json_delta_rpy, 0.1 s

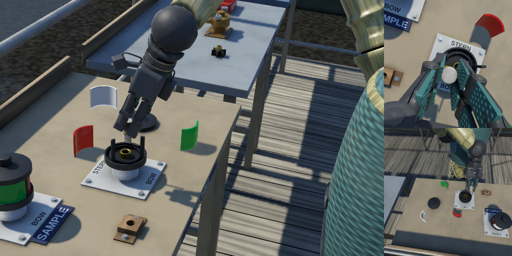R 623 10 154, 35 4 -94, 4 -100 -2, 20. Camera 272 935 722, 20 -84 -50, -96 -27 8

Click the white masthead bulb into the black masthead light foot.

{"arm": {"position": {"x": 3.9, "y": -8.1, "z": -1.2}, "rotation": {"roll": -0.3, "pitch": -0.3, "yaw": -0.5}, "grip": 0.00}}
